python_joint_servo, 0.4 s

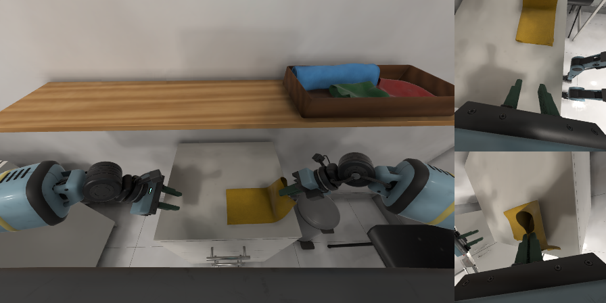R joints 79 65 -73 119 -88 51 45, 419 -190 846, 8 61 -79, 0 -79 -61, 2. L joints 94 65 -93 127 81 -43 -35, 393 167 842, 12 -58 -81, -99 0 -14, 34. Torso joints 419. Base. Head 0 49. Camera 185 0 1324, 66 0 -75, 0 -100 0
right.servo_j([1.373, 1.137, -1.273, 2.080, -1.542, 0.894, 0.787])
right.gripper.move(0.002)
left.servo_j([1.632, 1.142, -1.628, 2.212, 1.414, -0.747, -0.613])
left.gripper.move(0.034)
torso.move(0.419)
base.move(0.000, 0.000, 0.000)
head.move(0.002, 0.851)

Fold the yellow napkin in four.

right.servo_j([1.541, 0.992, -1.343, 2.159, -1.765, 1.138, 1.126])
right.gripper.move(0.003)
left.servo_j([1.638, 1.145, -1.625, 2.217, 1.416, -0.751, -0.611])
torso.move(0.417)
head.move(0.002, 0.849)
